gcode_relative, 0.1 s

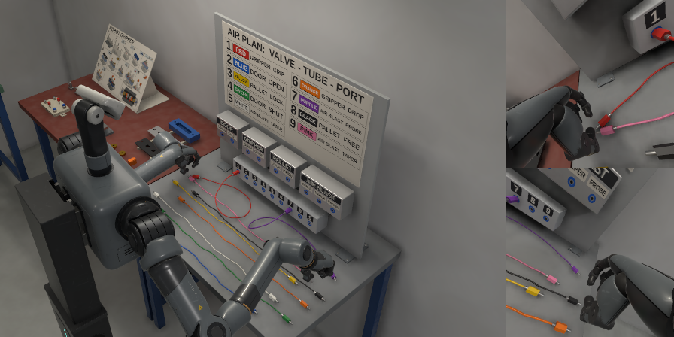R 520 -380 113, 0 2 -100, 100 -7 0, 9, tips 18 28 107, 26 64 109, 6 44 75, -13 40 67. L 530 375 46, 0 -1 -100, -93 -38 0, 9, tips 17 -29 108, 25 -64 109, 6 -44 75, -13 -40 67. Base. Camera -334 -1164 1485, 47 61 -63, 79 -61 0

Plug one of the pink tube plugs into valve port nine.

T1 G91 G1 X0.0 Y0.0 Z0.0 A0.0 B0.0 C0.0 S9.3
T2 G91 G1 X-1.7 Y-3.4 Z-8.4 A0.0 B0.0 C-1.3 S8.8
